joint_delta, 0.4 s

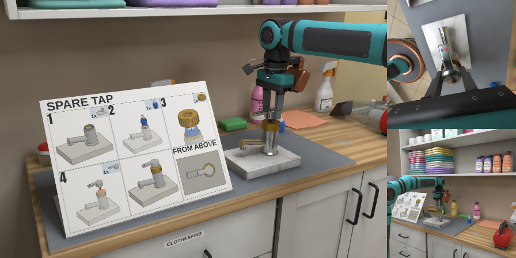R joints -11 3 88 0 90 97, 672 122 168, 0 0 -100, 100 7 0, 41. Base. Camera -144 729 486, 86 -37 -35, -40 -92 0

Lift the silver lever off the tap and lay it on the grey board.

R500502474500524500490
